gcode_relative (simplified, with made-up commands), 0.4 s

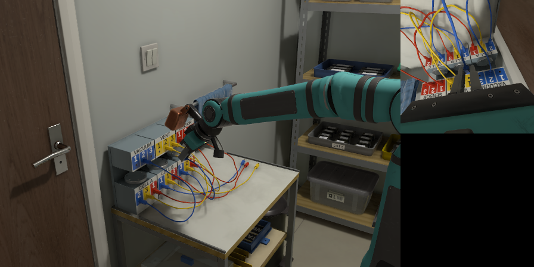R 686 105 202, 60 18 -78, -29 96 -1, 12. Base. Camera -283 763 769, 74 -55 -39, -61 -79 -2

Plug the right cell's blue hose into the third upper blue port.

G91 G1 X27.2 Y19.6 Z-9.3 A0.1 B-0.3 C1.0 S0.5
